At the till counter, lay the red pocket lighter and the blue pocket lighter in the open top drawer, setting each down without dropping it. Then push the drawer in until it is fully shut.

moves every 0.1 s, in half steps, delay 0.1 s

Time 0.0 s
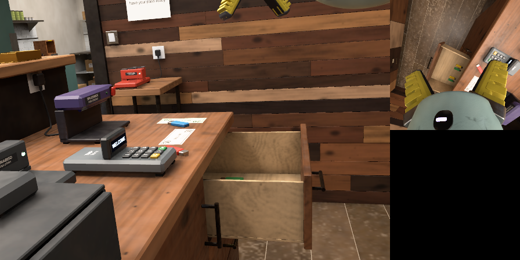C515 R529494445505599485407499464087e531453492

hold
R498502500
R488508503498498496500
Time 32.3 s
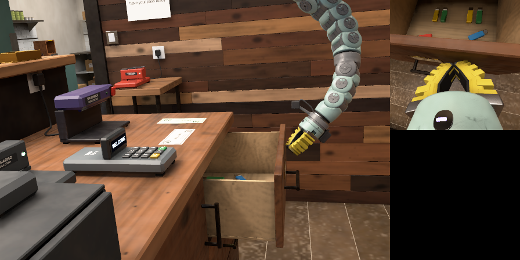C515 R565591524430571498497501600000e612518543

R422498526500516502500
R424498528500514502500
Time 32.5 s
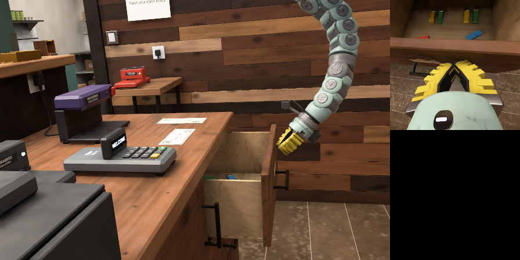C515 R558591526430571502503500600000e609519541

R424498526502514502500
R424498528502516502500
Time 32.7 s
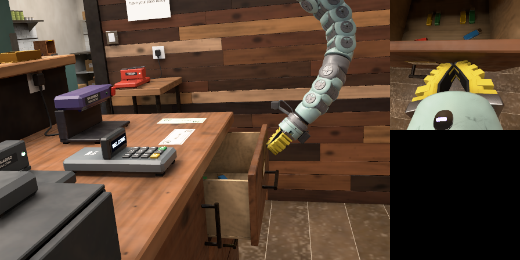C515 R551591529430571505508501600000e606520539

R424498526502516500500
R424498528502516500500
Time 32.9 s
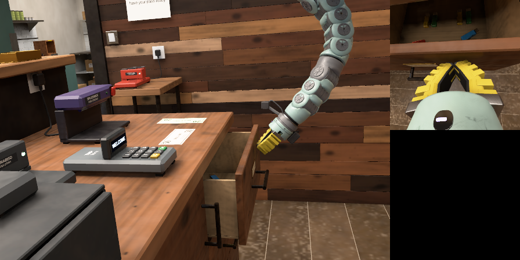C515 R544591531430571509513501599000e602521537

R426498526502514500500
R433498524502514502500
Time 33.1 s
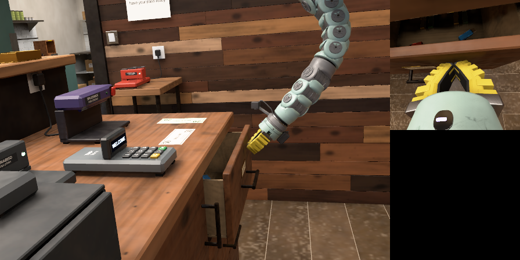C515 R536591533431571512518500598000e597522533

R445500521500510500500
R461500514500506500500
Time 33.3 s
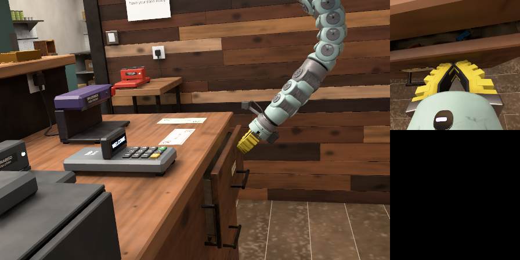C515 R529591535431571516523500597000e592523531

R471498510
R480500507
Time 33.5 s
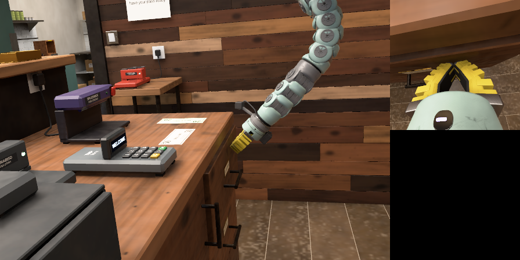C515 R525591537432571517525500597000e588523529

R480500507
R484500505
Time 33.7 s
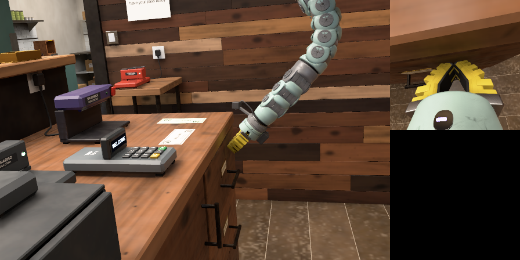C515 R523591537432571518525500597000e586524529

R488498505
hold
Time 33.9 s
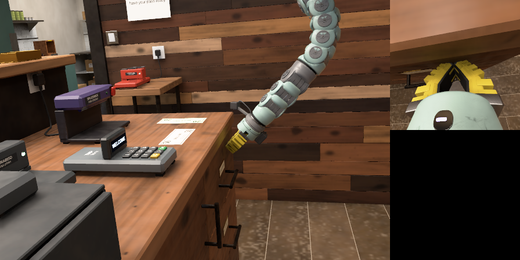C515 R522591537432571517525500597000e585524528

hold
R500496500
